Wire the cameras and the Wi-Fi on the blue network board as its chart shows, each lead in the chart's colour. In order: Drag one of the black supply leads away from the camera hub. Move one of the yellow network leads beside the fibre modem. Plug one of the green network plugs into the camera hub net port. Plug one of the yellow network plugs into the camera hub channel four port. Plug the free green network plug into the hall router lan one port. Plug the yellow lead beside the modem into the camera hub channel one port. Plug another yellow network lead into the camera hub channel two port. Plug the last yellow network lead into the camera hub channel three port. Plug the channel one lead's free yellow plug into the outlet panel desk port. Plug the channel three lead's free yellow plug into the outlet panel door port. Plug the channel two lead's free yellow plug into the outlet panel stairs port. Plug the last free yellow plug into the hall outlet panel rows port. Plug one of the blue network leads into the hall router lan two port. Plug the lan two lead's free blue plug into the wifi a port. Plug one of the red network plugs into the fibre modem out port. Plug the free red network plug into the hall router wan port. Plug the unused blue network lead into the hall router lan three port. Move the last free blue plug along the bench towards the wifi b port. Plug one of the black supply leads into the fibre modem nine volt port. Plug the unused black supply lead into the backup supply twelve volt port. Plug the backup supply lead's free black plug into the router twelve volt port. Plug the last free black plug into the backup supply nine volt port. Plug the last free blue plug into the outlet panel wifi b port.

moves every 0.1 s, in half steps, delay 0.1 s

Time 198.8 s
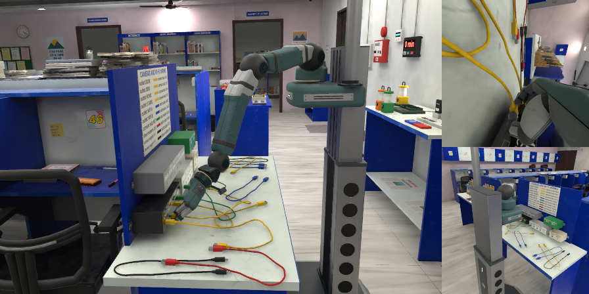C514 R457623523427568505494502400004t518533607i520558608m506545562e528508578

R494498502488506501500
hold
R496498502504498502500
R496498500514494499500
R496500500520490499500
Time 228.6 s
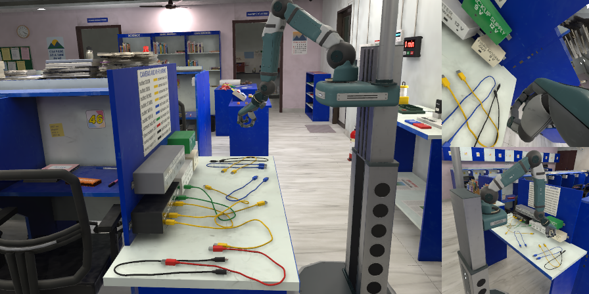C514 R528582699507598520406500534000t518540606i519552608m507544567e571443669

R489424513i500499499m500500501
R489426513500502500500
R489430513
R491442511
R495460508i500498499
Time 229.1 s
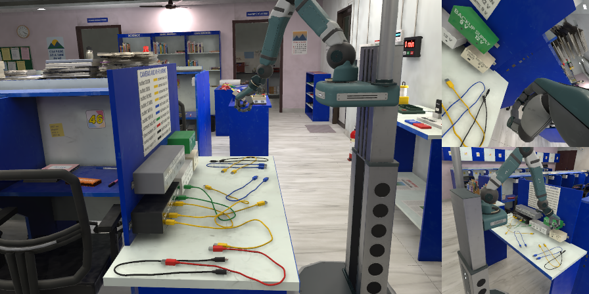C514 R526563702507598520406500535000t518540606i519552608m507544568e582431662

R496478504
hold
hold
hold
R504518502500502500500i500499499
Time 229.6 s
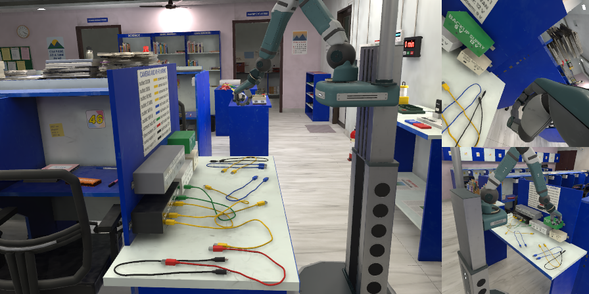C514 R525559703507598520406500535000t518540606i519552608m507544568e584430661

R510542503500504500500t500496502i500504500m500500502
R516578505498506500500t499489502i498513500m500499504
R523604506498508502500t499486501i498517500m500498504
R529624508498510502500t499488499m500499503
R531632507498510502500t500492499m499501503
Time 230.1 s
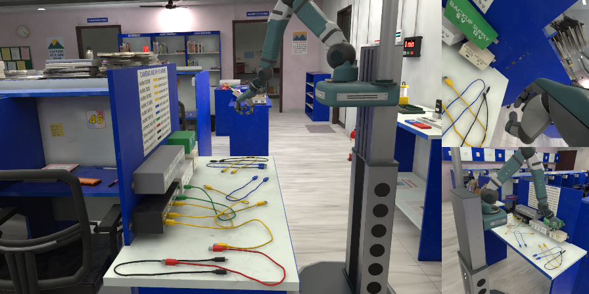C514 R529576704508598518408500539010t517529607i517566608m507542572e573443672

R531634505498510500500
R531634505496510500500
R527628506498510502500
R522618504498508502500
R516590503498506502500
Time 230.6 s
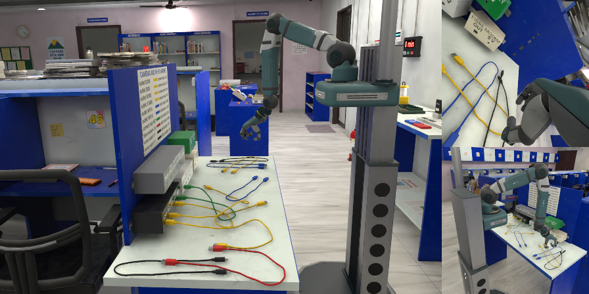C514 R536610705508599514412500547018t517524607i517570608m506543574e561472686

R508560501
R502528500
hold
hold
R500500502
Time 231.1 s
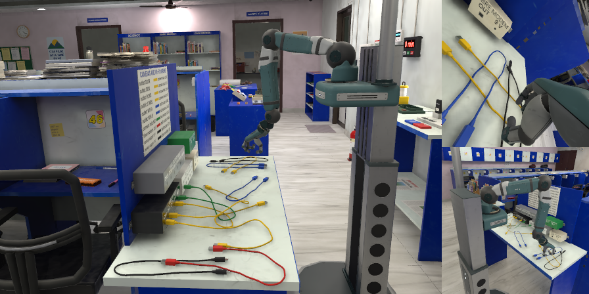C514 R538621705508599514413500549018t517524607i517570608m506543574e560480688

hold
R500500500
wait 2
R498516496t500505500i500495500
R493532493500498500500
R493548491500496500500i501495500
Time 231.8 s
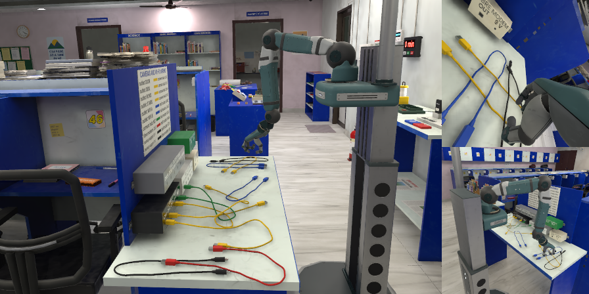C514 R537623705508599514413500549015t517526607i517568608m506543574e559484688

R493554491i500496500
R497548492t500501500
R498532496t500498500i500499500
R500514498t500500499i500497499m500500499
R500504500t500503500i500499500m501500500
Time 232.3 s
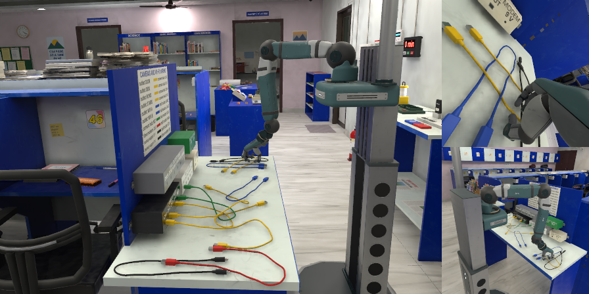C514 R536634703507599514412500547011t517528607i518564608m506543574e557494688

Rt500502499i500498499
Rt501504499i501496499m500500498
Rt501500500i500499500m500500501
R500502500t500502499i500498499m500500499
R500504500t500500501i500502501m500500502
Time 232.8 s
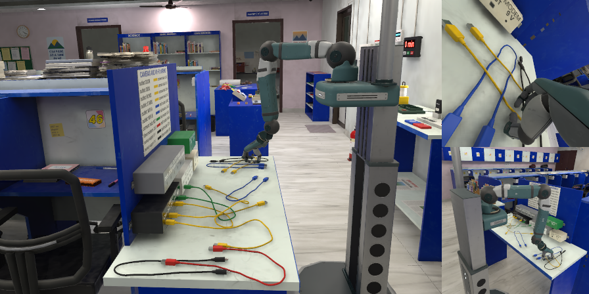C514 R536634703507599514412500547006t518531606i518561607m506543573e557494688

R500506500
R500506500
R500500500i499502501
Ri499503501
Ri499503501
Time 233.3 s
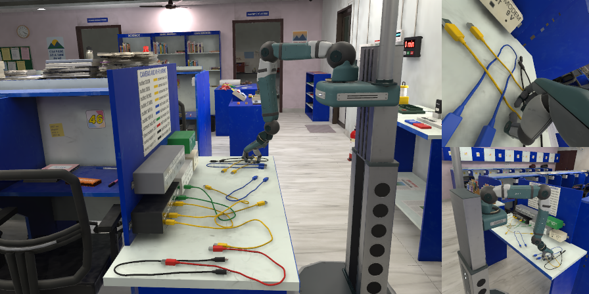C514 R536635703507599514412500547005t518532606i518561607m506543575e557494688

hold
hold
hold
Rt500502500i500499501
Rt500505500i500496501
hold
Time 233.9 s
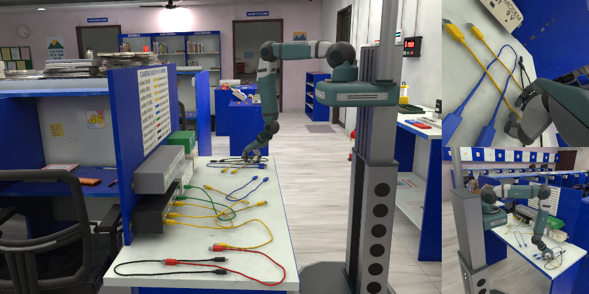C514 R536635703507599514412500547006t518532606i518563607m506543575e557494688

Ri501495500
R502502498i501495500
Ri501495500
Rt500496500i500495500
Ri500496500
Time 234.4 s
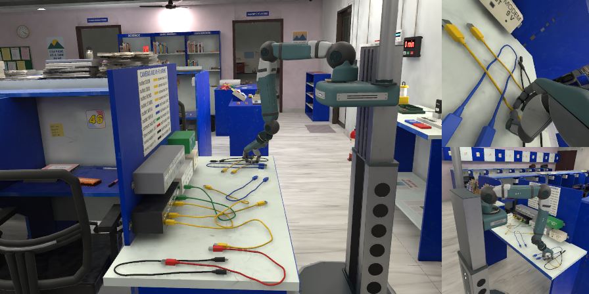C514 R536635703507599514412500547000t518537606i519555608m506543575e557494688

Rt500500499i500499500
Rt500504499i500499499m500500498
Rt501507498i501497498m500500497
Rt501506498i501496498m500500497
Rt500504498m500500497
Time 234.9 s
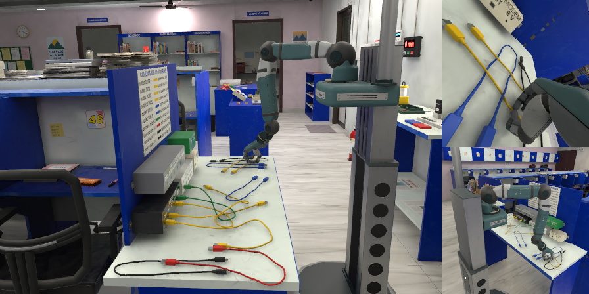C514 R536635703507599514412500547000t518538606i519552606m507543572e557494688

Rt500502499i500498500m500500497
Ri500499500m500500497
Rm500500497
hold
R500496500m500501498
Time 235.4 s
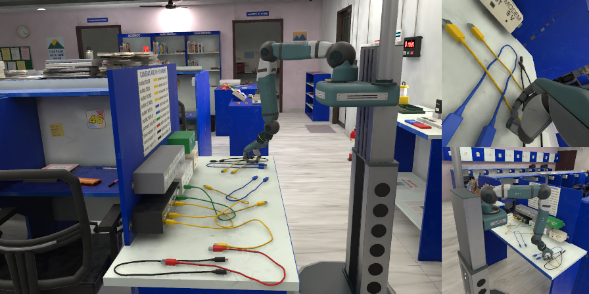C514 R536635703507599514412500547000t518538606i519552607m507543568e557494688

R500490500
R500480500
R500470500i500498499
R500464500
R500462500
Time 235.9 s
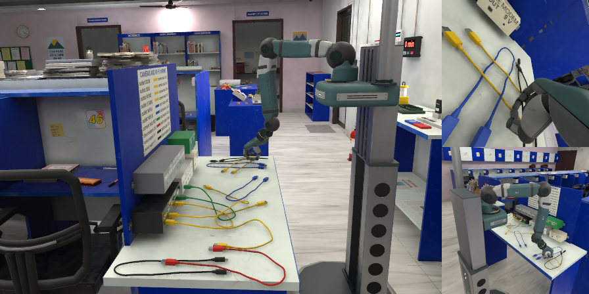C514 R536629703507599514412500547000t518538606i519552607m507544566e557488687

R502468500
R500478500t500503499
R500488500m500500499
hold
Ri500497499
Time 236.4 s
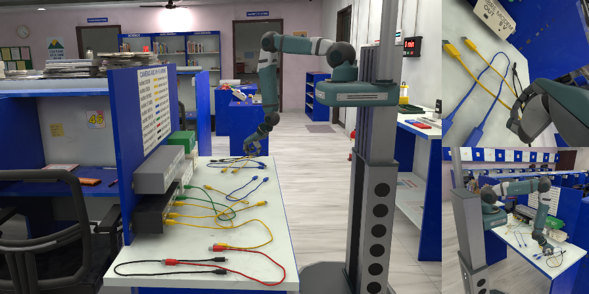C514 R536624703507599514412500547000t518538606i519552607m507544566e558483687

Rm500500499
hold
Rt500504498i501496498m500500499
hold
Rm500500499
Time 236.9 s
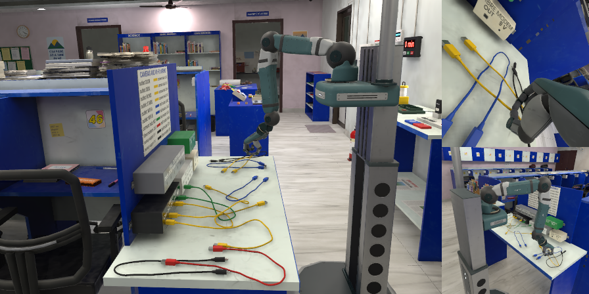C514 R536624703507599514412500547000t518538606i519552608m507544565e558483687

R498494498500498500500
R495484494t500505498m500501499
R493466491500496500500
R491450485500494500500
R484436481500494500500i500495497m500500499
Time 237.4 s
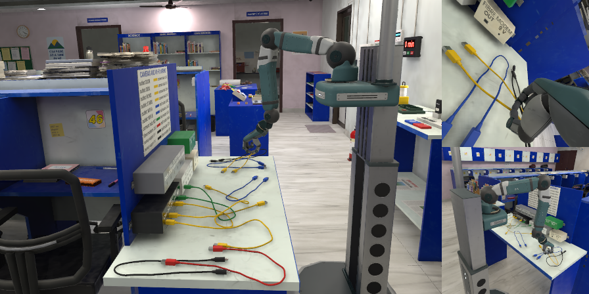C514 R535618701507599514411500545000t518539606i519552608m507545563e558477684

R484432479500494500500t500505497
R484430483500494500500i501495497
R485428487
R487426493498498498500
R488424499
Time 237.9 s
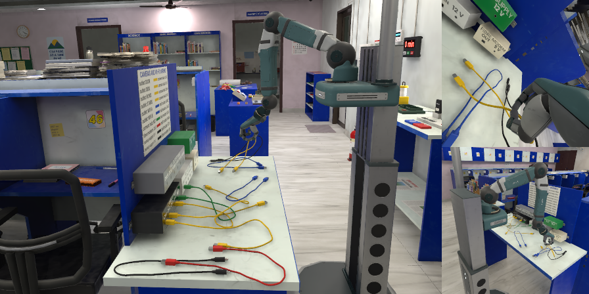C514 R531599697507599514409500541000t518539606i519552608m507545563e562459677

R488424503500498500500t500506497
R490424505i501494497
R491426507
R489426509
R489426511
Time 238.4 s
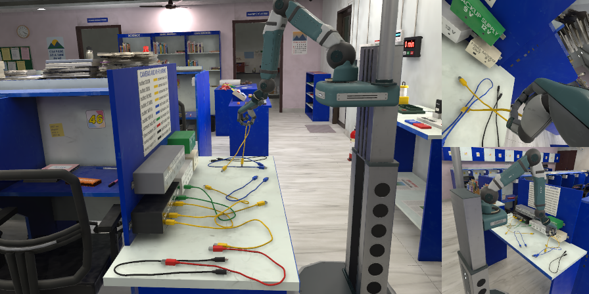C514 R528580699506599515409500540000t518538607i519552608m507545563e571442669

R489426513t501507496
R489428513500502500500
R489430513
R491442511
R495460508i501494496
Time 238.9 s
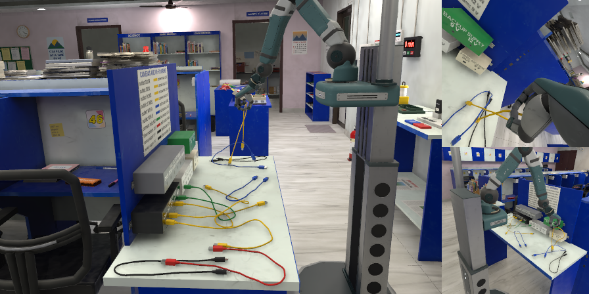C514 R526562702506599515409500541000t518539607i519552608m507545563e582431662

R496478504
R498490502
hold
hold
hold
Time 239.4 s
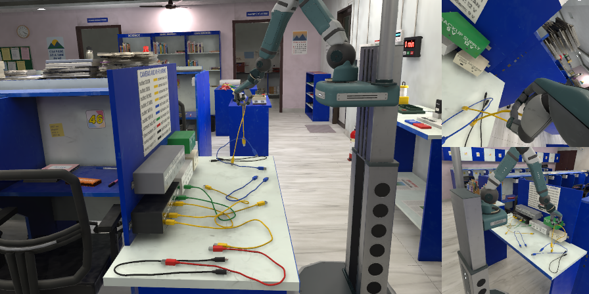C514 R525559702507599515409500541000t518539607i519552608m507545563e584430661

hold
hold
hold
hold
hold
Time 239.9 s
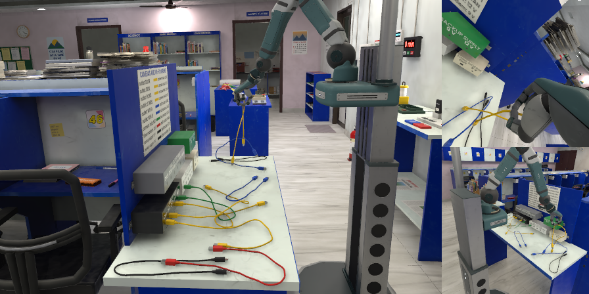C514 R525559702507599515409500541000t518539607i519552608m507545563e584430661

hold
hold
hold
hold
hold
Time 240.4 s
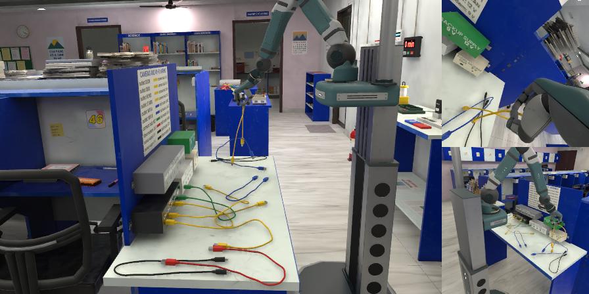C514 R525559702507599515409500541000t518539607i519552608m507545563e584430661

hold
hold
hold
hold
hold
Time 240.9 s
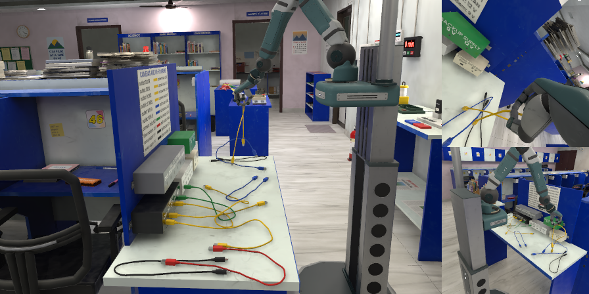C514 R525559702507599515409500541000t518539607i519552608m507545563e584430661

hold
hold
hold
hold
hold
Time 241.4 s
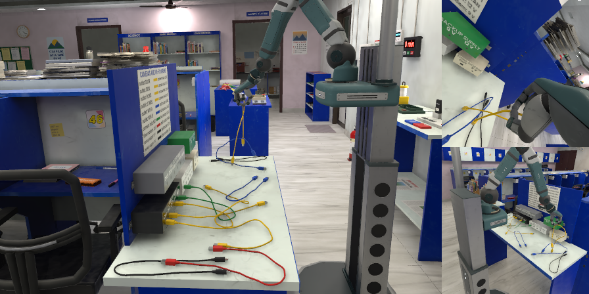C514 R525559702507599515409500541000t518539607i519552608m507545563e584430661

hold
hold
hold
hold
R500500498
R499498488500498500500
